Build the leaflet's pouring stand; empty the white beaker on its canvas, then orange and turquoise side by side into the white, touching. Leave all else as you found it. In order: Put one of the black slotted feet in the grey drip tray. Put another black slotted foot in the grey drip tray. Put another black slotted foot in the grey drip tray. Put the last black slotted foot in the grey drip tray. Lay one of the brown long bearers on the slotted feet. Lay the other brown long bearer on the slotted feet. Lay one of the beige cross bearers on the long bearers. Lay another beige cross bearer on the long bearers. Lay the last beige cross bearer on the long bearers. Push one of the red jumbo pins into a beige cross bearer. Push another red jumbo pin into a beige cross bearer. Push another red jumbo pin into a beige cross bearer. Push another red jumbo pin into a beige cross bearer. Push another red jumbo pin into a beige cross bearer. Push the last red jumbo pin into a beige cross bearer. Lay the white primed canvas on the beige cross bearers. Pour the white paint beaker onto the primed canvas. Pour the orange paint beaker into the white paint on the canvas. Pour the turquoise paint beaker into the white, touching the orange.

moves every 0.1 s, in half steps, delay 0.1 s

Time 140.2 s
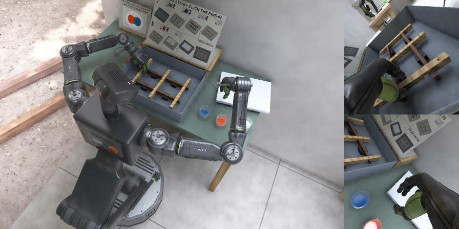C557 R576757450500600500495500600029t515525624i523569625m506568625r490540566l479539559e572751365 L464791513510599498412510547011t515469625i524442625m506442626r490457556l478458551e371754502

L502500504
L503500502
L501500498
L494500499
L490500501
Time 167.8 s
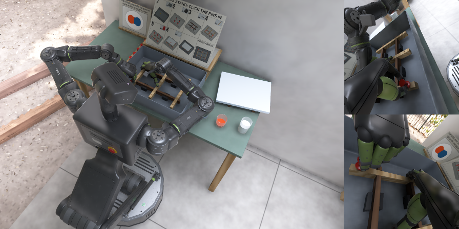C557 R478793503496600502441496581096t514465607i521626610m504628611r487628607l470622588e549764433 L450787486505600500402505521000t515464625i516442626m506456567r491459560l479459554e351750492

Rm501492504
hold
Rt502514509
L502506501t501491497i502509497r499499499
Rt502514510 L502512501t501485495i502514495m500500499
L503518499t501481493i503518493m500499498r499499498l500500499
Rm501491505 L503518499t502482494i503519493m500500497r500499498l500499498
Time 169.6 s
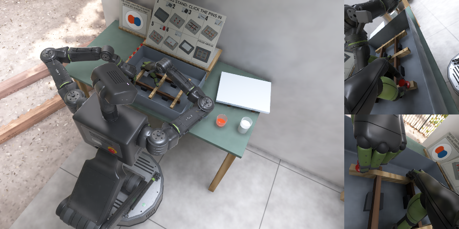C557 R478793503496600502441496581096t514465607i521626610m504626611r487628607l470622588e549764433 L450789486506600501402506520000t514463624i516443625m506455563r490457556l478458551e351751492

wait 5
Rm500493505
Rt502514510
hold
Rm500493504 L502518501t502490497i502510497
Rt502515509m500494503 L502512501t500499500i500501500
L502506501t500502500i500498500
Rt502515510 L502502501t500504500i499496500
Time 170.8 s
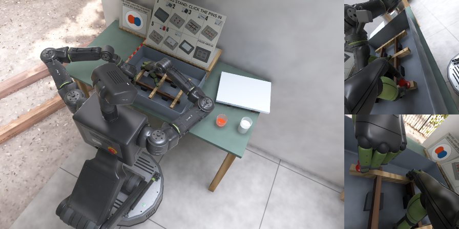C557 R478793503495600503441495580096t515466608i521626610m504626612r487628607l470622588e549764433 L450789486505600500402505521001t514465624i516442626m506455563r490457556l478458551e351751492

L502500501t500501500i500499500
Lt500502500i499498500
Rm500495503 Lt501512500i499488500m500502503r500501502l500502502
Lt502514500i500486500m500500504r500503504l500501503
Lt502509500i500491500m500501507r500502506l500501504
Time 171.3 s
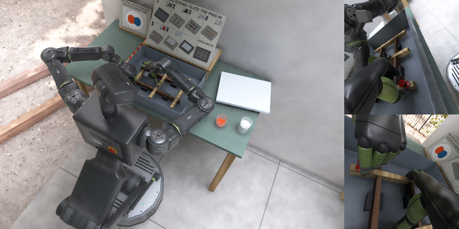C557 R478793503496600502441495580096t515465608i521626610m505626612r487628607l470622588e549764433 L450789486505600500402505521017t514475624i515431626m506456566r490459558l478460553e351751492

Lt501502500i500499500m500500504r500501503
Lt500499500m500500505r500500502
Rm499496502 Lm500501504r500500502l500500502
hold
Lm500500502r500500502
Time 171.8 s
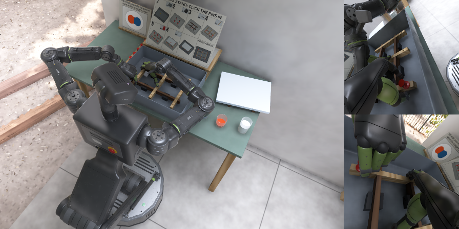C557 R478793503496600502441496580096t515465608i521626610m504626611r487628607l470622588e549764433 L450789486505600500402505521019t515477624i515429626m506457574r490460564l478460557e351751492

Rt501515510 Lr500500502l501500501
Lr500500502
L502492501l501500501
Rm499496503 L502480501r500500501l500501501
L503462502500496500500t500498500i500503500l500501501
Rm499497503 L503446502500492500500t501493499i501508499m500500499r500500499l500501500
R504532498 L501440505500490500500t500498500i500503500m499500500r500500501l501500501
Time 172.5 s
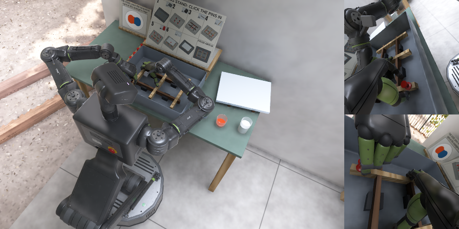C557 R478793503496600502441496580096t515465608i521626610m504626611r487628607l470622588e549764433 L450783486505600501402505519017t515476624i515431626m506456574r490460566l478461559e352749492

R505522499 L502446513499488502500i500499500r500500501
R505510499 L500456528499484502500m500500501
R504498500t501513509m500496502 L497466552500480500500
R503484499 L493474575500476500500e498488496
R500466500t500510506m500500499 L490482592500474500500
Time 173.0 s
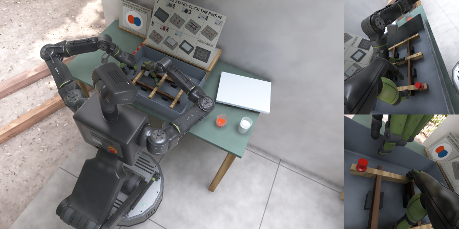C557 R478791503495600501441496581096t516473614i521626610m504623614r487628607l470622588e549763433 L449770497505600501400504502016t515475624i516432625m506456575r490460567l479461560e352745492

R501450498506496501500t500505503m500503498 L490490601500474500500r500500499
R499436497507486500500t500494496 L489496602500474500500
R500424496509478496500t499489494 L489498602500474500500
R500416496509472493500t499490494 L489502602502474501500
R502408497510468492500e486448513 L488506600502474501500e516498509
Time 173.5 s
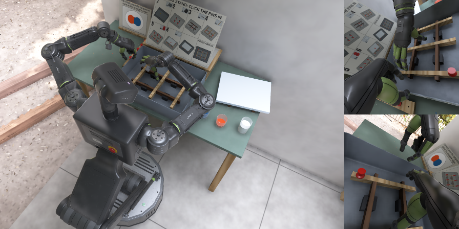C557 R478774503497600507430493571096t515469612i521626610m504626612r487628607l470622588e548755435 L446769525504600501403504477016t515475624i516432625m506456575r490460566l479461560e355745494

R499406497510468492500t500498498e483446513 L490512592503474499500e516500509
R499410495510468492500 L492520577503476499500e514502508
R498420492510470492500 L496528551501480498500
R498436492507476495500 L497538529500482500500
R496454491506482497500 L499548509502486501500
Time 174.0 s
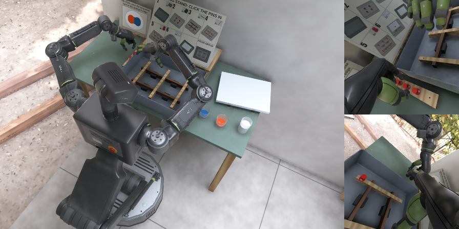C557 R478754502501599514413494550096t515467610i521626610m504626612r487628607l470622587e543743438 L444775543505600501409505460016t515475624i516432625m506456575r490460566l479461560e358746496

R497476489504488498500 L500550500502490501500
R497496489504490498500 L502538497501494498500
R498516492505488499500 L502524497501496498500
R498536492505486499500
R499556490508480498500 L501502498
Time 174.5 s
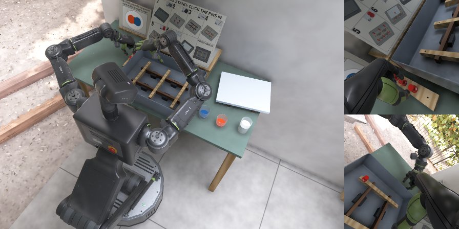C557 R477753501501598519407494537096t515467610i521626610m504626612r487628607l470622587e543745438 L443786544505600502412505453016t515475624i516432625m506456575r490460566l479461560e356750495

R501572491511472497500
R500584493513468498500e517558491
R499588495513468498500e514558487
R501582494513470498500e508556491
R501572494511474497500e502556492
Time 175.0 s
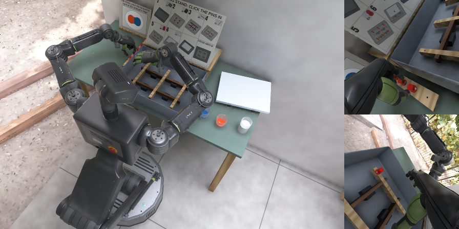C557 R476773500498596529401494512096t515467610i521626610m504626612r487628607l470622587e547761436 L444786544505600502412505453016t515475624i516432625m506456575r490460566l479461560e356750495

R500558496508480498500e502540492
R500540496505486499500e500526496
R502522497503492499500
R501508498503496499500
R501500498
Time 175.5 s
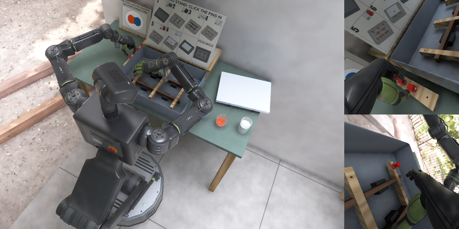C557 R476785500495594534400496497096t515467610i521626610m504626612r487628607l470622587e547768434 L443786544505600502412505453016t515475624i516432625m506456575r490460566l479461560e356750495

R499498497500500500500
hold
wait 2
L500494496
L500494493
hold
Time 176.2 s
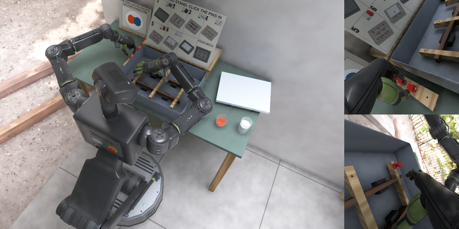C557 R476785500495594534400496497096t515467610i521626610m504626612r487628607l470622587e547768434 L443785543505600502412505453016t515475624i516432625m506456575r490460566l479461560e356750495

hold
hold
L501510498
L501522498
L501532498
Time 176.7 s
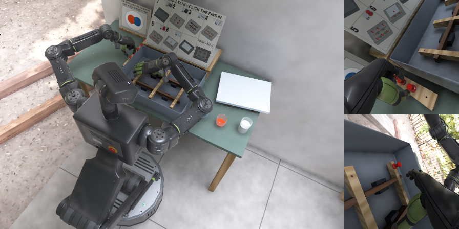C557 R476785500495594534400496497096t515467610i521626610m504626612r487628607l470622587e547767434 L443788543505600502412505453016t515475624i516432625m506456575r490460566l479461560e356751495

L501534498
L499530497
L499522497
L501512498
hold
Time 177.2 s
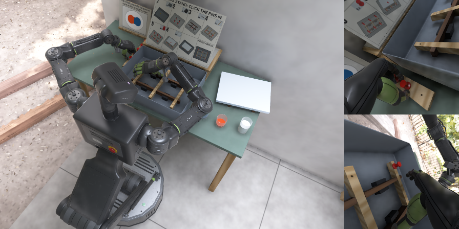C557 R476785500495594534400496497096t515467610i521626610m504626612r487628607l470622587e547768434 L443795543505600502412505453016t515475624i516432625m506456575r490460566l479461560e355753495

hold
Lt500495500i500505500
hold
Li500505500
Lt500496500i500505500
Li500505500
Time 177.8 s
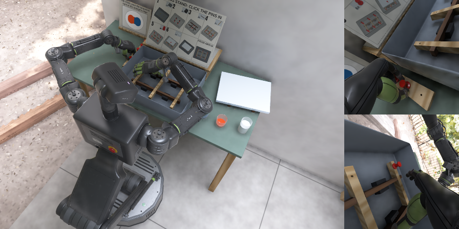C557 R476785500495594534400496497096t515467610i521626610m504626612r487628607l470622587e547768434 L443795543505600502412505453008t516470624i516437626m506456575r490460566l479461560e355753495

Lt499496500i500506500
Lt499496500i500506500
Lt499500500i501503500
Lt501496499i501505498m500500499r500500499l500500499
Lt501494498i501506497m500500497r500500497l500500497
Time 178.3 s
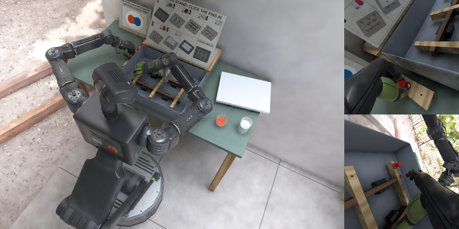C557 R476785500495594534400496497096t515467610i521626610m504626612r487628607l470622587e547768434 L443795543505600502412505453004t514468625i516442626m506456575r490460566l479461560e355753495

R502500497 L501494498t502491498i501506498
R502510497 L501482498t501492498m500500497r500500497l500500497
R501520498 L502466497m500500497r500500497e503484502
R501526498 L500444496500496500500t501494498i501507498m500500497l500500498e503472499
R501524498 L502424497500492500500e506470501
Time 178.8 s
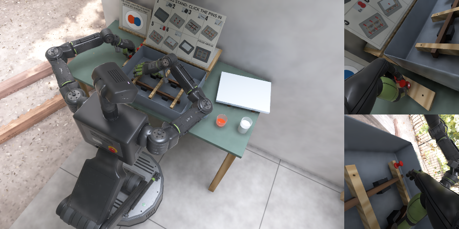C557 R476788500495594534400496497096t515467610i521626610m504626612r487628607l470622587e548769434 L443790543505600502412505453001t515466624i516443626m506456570r490460561l479460556e356750495

R500522496499500502500 L503410495499488502500m500500497r500499498l500499498
R499510497 L510398494502486501500
R502516497 L524416486502486501500
R501514498 L545434478500484500500
R501518498t502501501 L568458468500484500500
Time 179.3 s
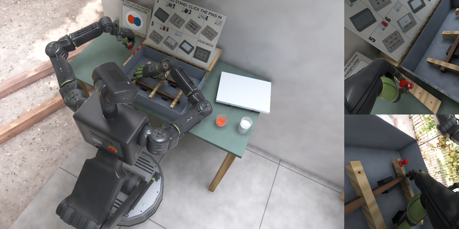C557 R476793499495594534400496497096t513466609i521626610m504626612r487628607l470622587e548772433 L447768542504600503418505443001t515466624i516443625m506456567r490459559l478459554e362741497

R503522499 L586476460500484500500e559468518
R504526500t504503503 L594494458500484500500e566470518
R504530500t505503503 L588510461500486500500e567478516
Rt506503503 L568528470500488500500
R503528502497500505500t508504504 L546540481500488500500
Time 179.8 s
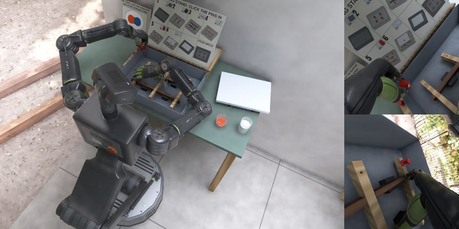C557 R476794499497594535400498497096t510465607i520628609m504626612r487628607l470622587e547772433 L469766532503600503427505432001t515466624i516443625m506456567r490459559l478459554e378735501

R503528502t509504504 L524552491500490500500
Rt510505505i503497503 L508558498500492500500
Rt511505505i503496503 L501550503500494500500
Rt512506505 L501536503
Ri503495503 L502518501
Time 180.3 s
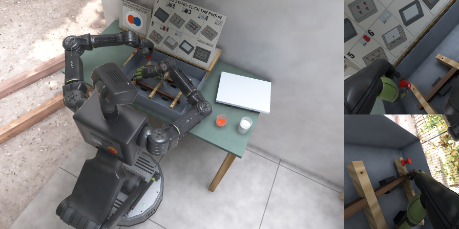C557 R476794499497594535400498497096t511465607i520628609m504626612r487628607l470622587e547772433 L473779530503600504433505426001t515466624i516443625m506456567r490459559l478459554e380740503

Rt512507505i503495503
Rt513507506i504495504
Rt513508506i504494504
Rt513509506 Lt502494499i500505499r500499500
Rt513509506
Rt514509506i504494504 L503500502
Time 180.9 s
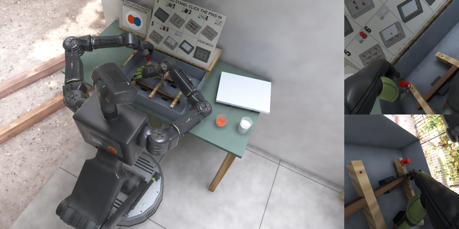C557 R476794499497594535400498497096t513465607i521628609m504626612r487628607l470622587e547772433 L473780530503600504433505426002t516466624i516443626m506456567r490459559l478459554e380740503

Ri504493505 L502500504
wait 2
Rt514509506i503492505 L503500499
hold
Rt514509505i503491505 L502506501
R504534498498500508500 L502516501
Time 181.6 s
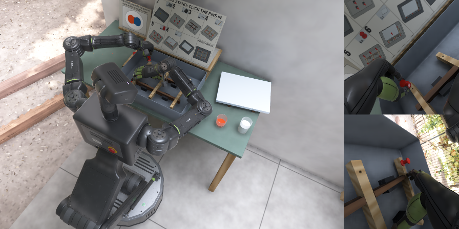C557 R476794500497594535400498497096t514465607i521628609m504626612r487628607l470622587e547772433 L473780530503600504433505426002t516466624i516443626m506456567r490458559l478459554e380741503

Rt514508505 L499522502
R505534499496502507500i503491505 L499522502e496504500
L499518502
Rt514508505 L501514503
R505534499496500507500 L502512501
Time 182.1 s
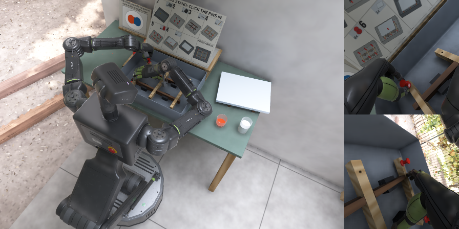C557 R476794500496593536400497497096t514465607i521627610m504626612r487628607l470622587e547772433 L472786531503600504433505426002t516466624i516443626m506456567r490458559l478459554e379742503

Rt514507505 L502510501t500494499i501507498
Rt514507504 L502508501
Ri503491506 L502506501499500502500
hold
Ri503490506
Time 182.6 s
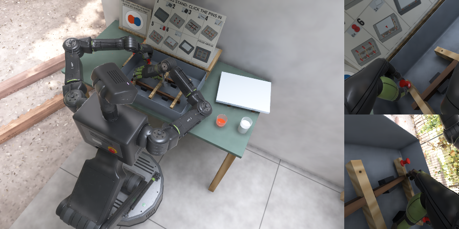C557 R476794500496593536400497497096t514465607i521627610m504626612r487628607l470622587e547772433 L472787531503600504433505426001t516466625i516443626m506456567r490458559l478459554e379743503

Rt513506504
L503508499t501490496i502510496
L504514500t501484494i503516493m500499499r500500499
Rt512506504i503490505 L504518500t501483494i503517493m500499498r499499498l500499498
L503522499m500499497
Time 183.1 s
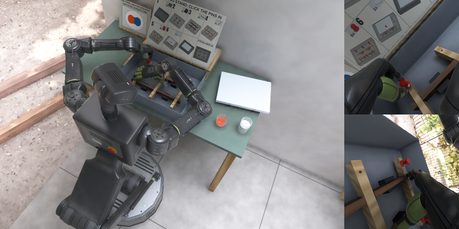C557 R476794500495593535400496497096t514465606i521626610m504626612r487628607l470622587e547773433 L472788531503600504433505426000t515465624i516444625m506455566r490458558l478459553e379743503

Rt511506504 L503522499r500499498
L502526501t503484495
L502528501
Rt511506504 L503526499
L501526498
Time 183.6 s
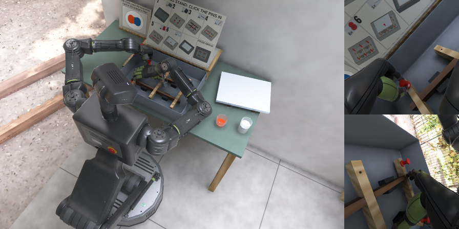C557 R476794499495593536400496497096t513464606i521626610m504626612r487628607l470622587e547773433 L472789531504600504433506426000t514464624i516444625m506455564r490457557l478458552e379744504

L503528499
Rt511506504 L503530499
Ri504491505 L503532499
Rt510506504
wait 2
Re509508489
R506534501i505492505e516486489
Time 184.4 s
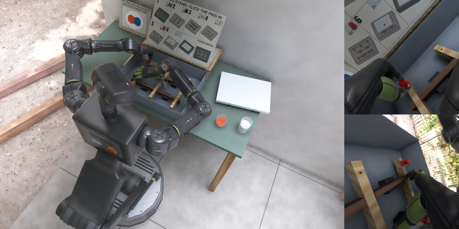C557 R475794499495593536400496497096t512464606i520626610m504626612r487628607l470622587e548772433 L472789531504600505433506426000t514464624i516444625m506455563r490457557l478458552e379745504

Re521468487
R507534500e518466490
Re515464490
Re512464491
Re509468493
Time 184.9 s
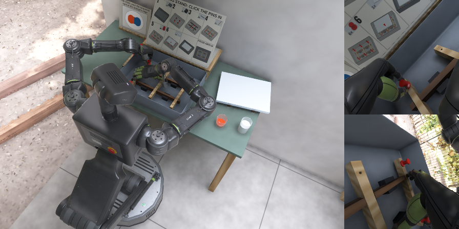C557 R476794499495593536400496497096t512464606i521626610m504626612r487628607l470622587e552757431 L472789531504600505433506426000t514464624i516444625m506455563r490457557l478458552e379745504

hold
hold
hold
L503524499t502490497i502511496
Ri505492505 L503514499t500498499i500503499
L502508501t500502500i500499500
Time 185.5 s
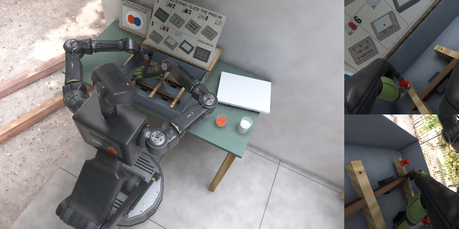C557 R476794500495593536400496497096t512464606i521626610m504626612r487628607l470622587e552754431 L472789531503600504433505426000t514465624i516444625m506455563r490457557l478458552e379745504

Rt511507505 L502500501t500501500
Ri505491505 Lt500502500i499497500
Lt500504500i499494500m500500501
Lt501512500i499486500m500500502r500502504l501502503
Lt502514500m500503505r500501504
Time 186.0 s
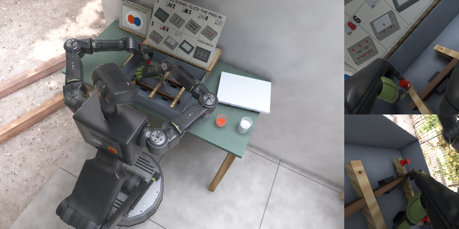C557 R476793500495593536400496497096t512464606i522627610m504626612r487628607l470622587e552753431 L472789531503600503433504426010t514471624i515436625m507455564r490458558l478459552e379744504

Ri504491505 Lt501507500i500493500m500501504r500503504l500501506
Lt500500501i500499500m500501507r500501505l500501504
Lm500500506r500501505l500500504
Lr500499503
Lr500500502
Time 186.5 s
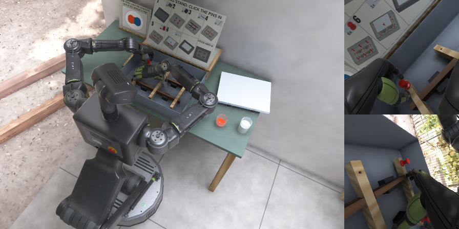C557 R476793500495593536400496497096t512464606i522627610m504626612r487628607l470622587e552753431 L472789531503600504433504426018t515477625i515429625m507457574r490460565l478461559e379744504

Ri503491505
R505524499
R505512499
R505500499
R504490498 L501496498
R502476497t507504502e501488498 L501484498t501500499
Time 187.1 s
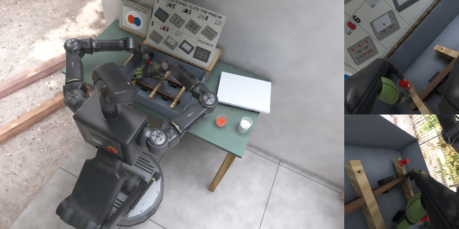C557 R476792500495594534400495497096t518468609i524619614m504626612r487628607l470622587e552753431 L473789531502600503433504426019t515477625i515429625m507457574r490460566l478460559e379744504

R500464496t504502501i499502499 L499468497500498500500t501498499
R502464497498500503500t498498499i497507496 L499450497501492498500t501493499i501505499r500500499
R507474495496500500500t494496499i497507496 L499438497501486498500t500499500i500502500r500499500
R520486489492498498500i498505497 L499430497498480499500t500496499i500505499r500500499e516462496
R537492485489496496500t496498500 L497430501497474498500t499502500i499498500r500500501e513458494
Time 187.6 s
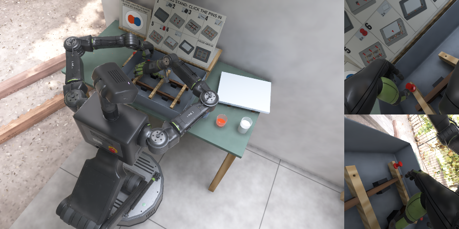C557 R478785499494595531400495497096t517467609i522625611m504626612r487628607l470622587e552749431 L472776531503600503440504420013t516473624i515432625m507457574r490460566l478460559e381738503

R559494479482494494500 L486438513499470497500t500495499i500504499m500499500r500500499
R574496472477494491500t499500500 L471448525499468497500t500490498i501510498m500500497r500500497l501500498
R584498468474492489500 L453464540500466496500t501485496i502514496
R587498465472492488500e509490489 L442478552500464496500t500506501i500495501m500500502r500500502l500500501
R578498469473492491500e505486491 L433492558498464496500i499490503m500500502r500500502
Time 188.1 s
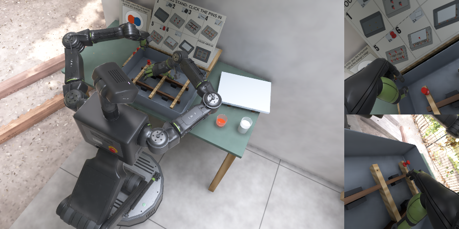C557 R496785492499599513400500491096t515467609i521626610m504626612r487628607l470622587e555748427 L465765538506600504464505407000t516461621i517443622m507457571r490460563l479460557e379733501

R566498474477494491500 L433502558498466496500t499512503m500500502
R549498480483496493500 L439516552500466496500i499497501r500500501
R531498486490498494500 L451528543502466497500
R516498493495498497500 L468542527502468497500
L483554513500472496500e498516503
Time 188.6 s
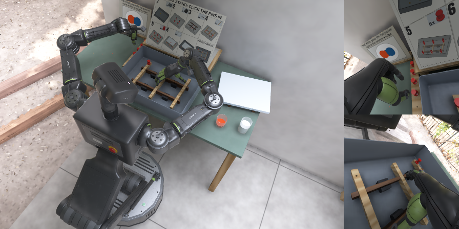C557 R510785486505600497401505487096t515467609i521626610m504626612r487628607l470622587e556747425 L449770553509600505498505400015t515475624i515432626m507457574r490460566l478460560e374737501

L494562503499476497500e506516506
L498562499501478498500e508520507
L502550497501486498500
L501532498500494500500
L499514497500498500500
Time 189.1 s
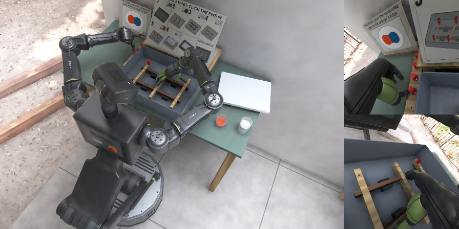C557 R510785486505600496401505486096t515467609i521626610m504626612r487628607l470622587e556746426 L448784554510599506514505401015t515475624i515432626m507457574r490460566l478460560e375741502

hold
hold
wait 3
L500496496
R499500497
hold
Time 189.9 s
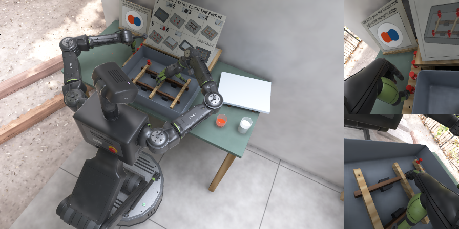C557 R510785486505600496401505486096t515467609i521626610m504626612r487628607l470622587e556746426 L448785553510599506515505401015t515475624i515432626m507457574r490460566l478460560e375741502

hold
hold
L498510496
L496522495
L497534498
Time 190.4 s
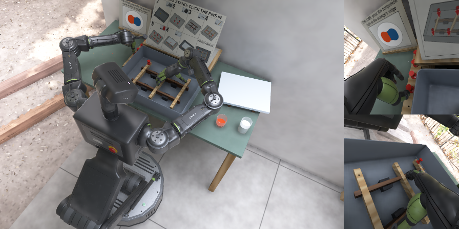C557 R510785486505600496401505486096t515467609i521626610m504626612r487628607l470622587e556747426 L448788553510599506515505401015t515475624i515432626m507457574r490460566l478460560e374742502

L497538498
L499534497
L499524497
L501512498
hold
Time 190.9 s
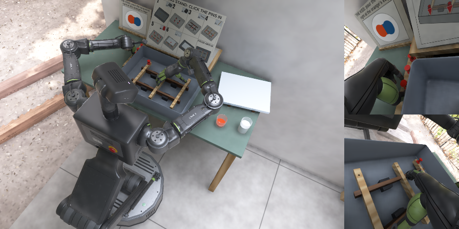C557 R510785486505600496401505486096t515467609i521626610m504626612r487628607l470622587e556747426 L447795553510599506515505401015t515475624i515432626m507457574r490460566l478460560e374746502

hold
Lt500494500i500506500
hold
Lt500495500i500506500
Lt500495500i501506500
Lt500496500i501506500
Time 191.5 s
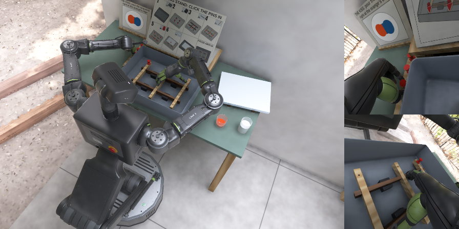C557 R510785486505600496401505486096t515467609i521626610m504626612r487628607l470622587e556747426 L448796553510599506515505401006t515469624i515438626m507457574r490460566l478460560e374746502

Lt500495500i501506500
Lt500495500i501506500
Lt500496498i500505498r500500499l500500499
L499494497t501496498i501506497m500500498r500500497l500500498
L499482497t501495498i501505498m500500497l501500497
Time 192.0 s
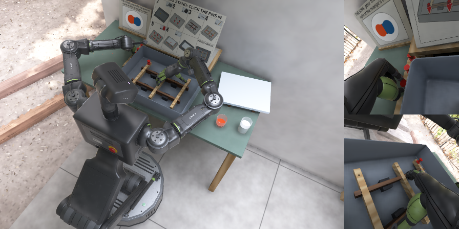C557 R510785486505600496401505486096t515467609i521626610m504626612r487628607l470622587e556747426 L448796553510599506515505401001t515466625i516443626m507457574r490460566l478460559e374746502

L499464497500502500500i501504499m500500497r500500497e499482497
L499442497500508500500m500500497l500500498e494474494
L499424497502512501500e491470492
L500414496502516501500m500499498r499499498l500499498e493468491
L503414490500518500500
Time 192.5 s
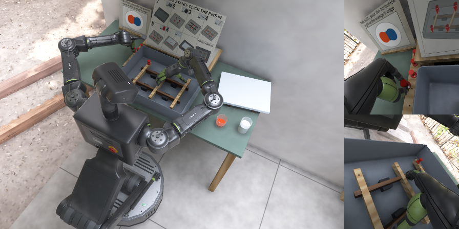C557 R510785486505600496401505486096t515467609i521626610m504626612r487628607l470622587e556747426 L447782553510599506508505400001t515466624i516443626m507457569r491460562l478460556e372739501

L511424469500520500500i500505498
L519436444500524500500m500500499r500499499
R501498498 L529452419500526500500
L533466404500526500500
L537480397500526500500e503480495
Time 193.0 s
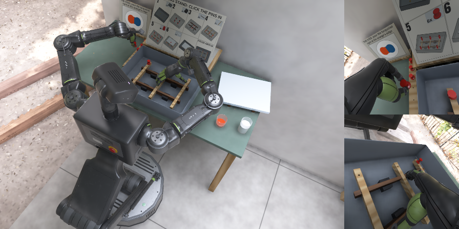C557 R510785486505600496401505487096t515467609i521626610m504626612r487628607l470622587e556747426 L452766539511599504487505401001t515466624i516443625m507456568r490459560l479459554e370734499

R501500498 L538488395499526502500t501494498m500500499l500500499
R501510498500502500500 L538494395497524501500r500500499
R500522500501504503500 L540498396498522499500
R502528501501504503500 L543498395498522499500
R503526499 L546498397500524500500e542476504
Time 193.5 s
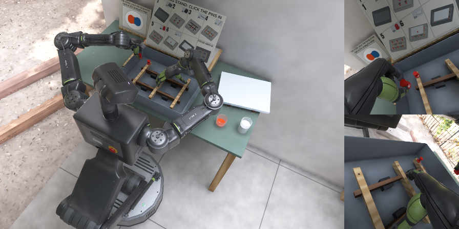C557 R510788486504600496401503488096t515467609i521626610m504626612r487628607l470622587e557749425 L463764512512599501465505406001t515465624i516443625m507456567r490459559l478459554e376730499

R501520498500502500500 L551498400500524500500
R499516497 L555498402500524500500
R499516497 L560500405497524501500
R501520498 L564500410498522499500t500495499i501506498
R499524497m501500501 L568500415498522499500e585476489
